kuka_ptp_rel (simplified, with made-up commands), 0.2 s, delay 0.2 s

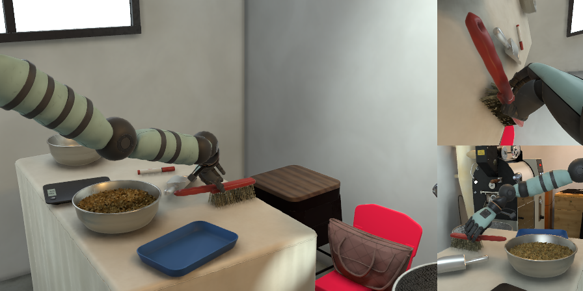R joints -9 45 35 -37 -35 -59, 681 250 57, 57 -3 -82, 0 100 -3, 30, tips 15 24 124, 22 69 125, 5 69 125, -12 65 122, -32 64 109. Torso joints 288. Camera -104 -1052 667, 50 82 -30, 85 -52 -1

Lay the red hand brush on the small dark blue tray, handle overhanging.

PTP_REL {A1 0.05, A2 -0.28, A3 1.38, A4 -0.51, A5 -0.89, A6 0.80}
GRIP(15.4)
SET_thumb({thumb_x -0.1, thumb_y -0.9, thumb_z 1.0})
SET_index({index_x 0.0, index_y 1.1, index_z 0.1})
SET_ring({ring_x -0.5, ring_y 2.4, ring_z 0.8})
SET_torso({t1 18.8})
